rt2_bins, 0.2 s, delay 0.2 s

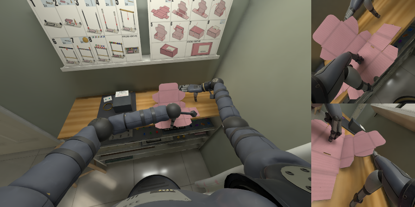R 641 -328 855, 17 23 -96, 37 89 28, 96, tips 17 -32 113, 25 150 88, 5 153 102, -18 144 98, -39 125 84. L 469 -169 842, -11 2 -99, -96 27 11, 84, tips 15 4 125, 23 -99 126, 6 -92 125, -10 -40 66, -21 -39 60. Base. Head -9 49. Camera 124 -11 1422, 65 -10 -75, -15 -99 0

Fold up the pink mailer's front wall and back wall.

0 122 128 130 128 130 132 0 128 128 128 131 123 132 128 128 128 128 128 128 128 128 128 123 129 124 124 111 129 0 128 128 128 128 133 131 128 126 127 128 128 128 128 128 128 128 128 128 128 128
